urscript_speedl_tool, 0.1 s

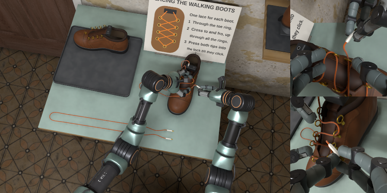R 263 1247 518, -51 70 51, 86 39 33, 0, tips 0 -7 145, 12 7 147, -12 3 145. L 201 1229 543, 68 68 27, 3 35 -94, 36, tips 0 27 146, 12 -26 147, -12 -26 147. Base. Camera 2144, 1 93 36, 100 -1 0

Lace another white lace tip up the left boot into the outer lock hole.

speedl(in_tool([0.000, 0.000, 0.000, 0.00, 0.00, 0.00]), a=5) # right
rq_move(255) # right
set_thumb([0.000, 0.000, 0.000]) # right
set_index([0.000, 0.000, 0.000]) # right
set_middle([0.000, 0.000, 0.000]) # right
speedl(in_tool([0.019, 0.012, 0.061, -0.03, 0.08, 0.05]), a=5) # left
rq_move(182) # left
set_thumb([0.000, 0.000, 0.000]) # left
set_index([0.000, 0.000, 0.000]) # left
set_middle([0.000, 0.000, 0.000]) # left
set_base([0.000, 0.000, 0.00])
